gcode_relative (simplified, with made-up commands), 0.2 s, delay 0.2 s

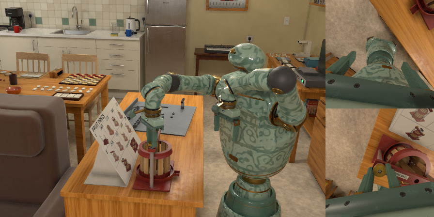R 604 -7 220, 1 -1 -100, -1 -100 1, 28. L 288 73 226, 0 0 -100, 0 -100 0, 110. Base. Camera 1204 1090 832, -48 -81 -35, -86 50 2

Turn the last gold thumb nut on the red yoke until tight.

T1 G91 G1 X0.8 Y0.8 Z-0.1 A0.1 B-0.1 C-23.7 S1.2
